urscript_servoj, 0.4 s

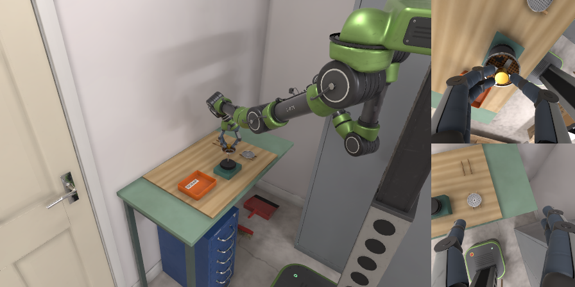R joints 33 -10 133 46 -104 75, 443 -343 1134, 50 -17 -85, -20 -98 8, 126, tips 0 -75 146, 12 74 147, -12 74 147. L joints -22 46 39 30 -113 51, 605 -48 1030, -1 0 -100, -91 -40 1, 24, tips 0 20 145, 12 -21 147, -12 -20 146. Torso joints 812. Base. Camera -57 962 1795, 50 -68 -53, -80 -60 2
servoj([0.5722, -0.1827, 2.3208, 0.7967, -1.8116, 1.3056]) # right
rq_move(0) # right
set_thumb([0.000, -0.075, 0.146]) # right
set_index([0.012, 0.074, 0.147]) # right
set_middle([-0.012, 0.074, 0.147]) # right
servoj([-0.3852, 0.8039, 0.6834, 0.5262, -1.9637, 0.8865]) # left
rq_move(206) # left
set_thumb([0.000, 0.020, 0.145]) # left
set_index([0.012, -0.021, 0.147]) # left
set_middle([-0.012, -0.020, 0.146]) # left
set_torso([0.812])
set_base([0.000, 0.000, 0.0000])

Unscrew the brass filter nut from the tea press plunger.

servoj([0.5724, -0.1821, 2.3199, 0.7970, -1.8119, 1.3056]) # right
servoj([-0.3857, 0.8081, 0.6755, 0.5241, -1.9607, 0.8862]) # left
rq_move(222) # left
set_thumb([0.000, 0.016, 0.145]) # left
set_index([0.012, -0.016, 0.147]) # left
set_middle([-0.012, -0.016, 0.146]) # left
